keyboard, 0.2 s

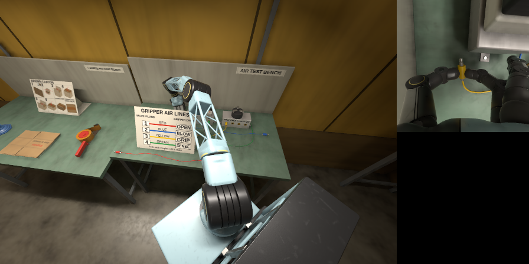R -128 860 985, 32 95 -6, -13 -2 -99, 8, tips 0 -19 158, 30 104 172, 0 13 159, -30 113 167. Base. Camera 1709, 0 75 66, 100 0 0

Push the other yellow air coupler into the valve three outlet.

> a17 r42 s8 x8 index 0 -2 1 ring 0 -6 4
